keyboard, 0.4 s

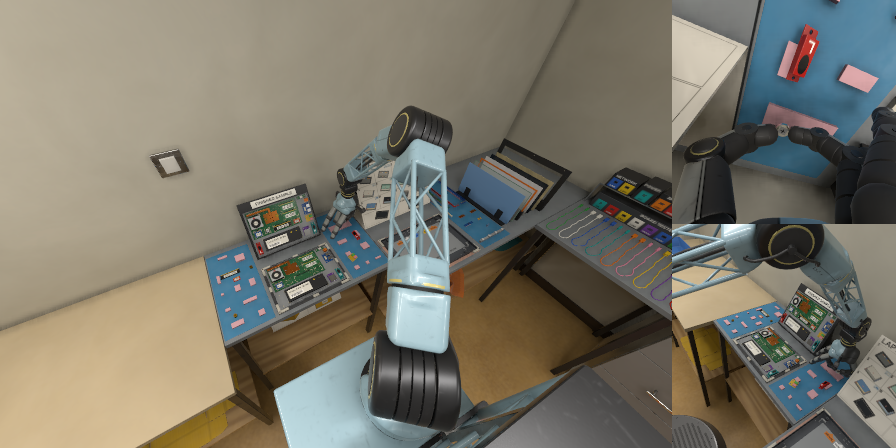R 43 902 879, -5 100 6, -69 1 -73, 12, tips 0 -20 158, 30 116 164, 0 15 160, -30 116 164. Base. Camera 936, 0 72 69, 100 0 0

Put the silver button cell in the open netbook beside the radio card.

> a23 s41 q4 x4
